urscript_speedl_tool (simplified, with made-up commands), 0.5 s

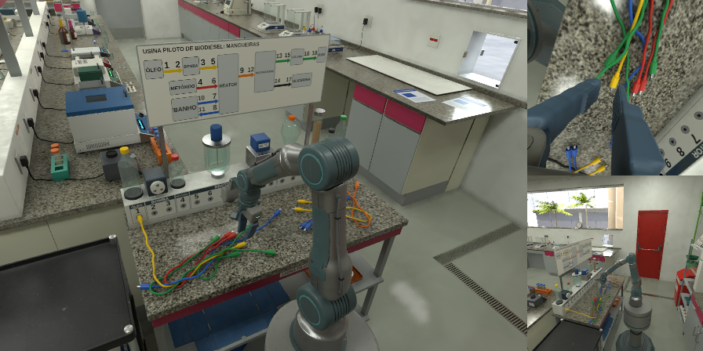R -41 855 925, -12 99 10, -62 -15 77, 24. Base. Camera 962, 2 55 83, 100 -4 0

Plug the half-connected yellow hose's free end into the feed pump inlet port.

speedl(in_tool([0.009, 0.028, 0.129, 0.29, 0.07, 0.02]), a=5)
rq_move(192)
set_base([0.000, -0.001, 0.000])
